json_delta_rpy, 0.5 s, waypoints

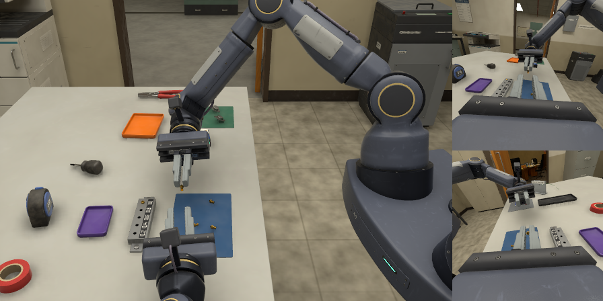R 531 -172 99, 17 95 -25, 98 -20 -9, 7. L 546 -44 114, -9 -100 0, -100 9 1, 19. Camera 571 506 585, -17 -83 -53, -98 19 0

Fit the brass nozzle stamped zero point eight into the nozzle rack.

{"right": {"position": {"x": 52.1, "y": -21.2, "z": -24.2}, "rotation": {"roll": -22.7, "pitch": 3.9, "yaw": -24.8}, "grip": 0.00}, "left": {"position": {"x": 2.4, "y": 1.5, "z": 1.2}, "rotation": {"roll": 0.0, "pitch": 0.0, "yaw": -0.4}}}
